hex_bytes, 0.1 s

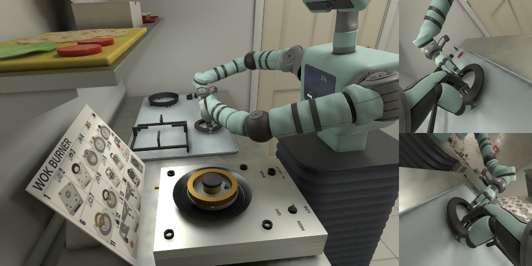R 16 513 1126, 1 99 -16, 10 -16 -98, 16, tips 13 26 104, 19 55 105, 5 55 104. L 27 514 1011, -1 99 15, 10 15 -98, 16, tips 13 -26 104, 19 -54 105, 5 -54 105. Base. Camera 537, -2 47 88, 100 4 0

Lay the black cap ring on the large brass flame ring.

7FC842790800800800FCF80080080080080080080080080080081B782800800800FD4800800800800800800800800800800800800
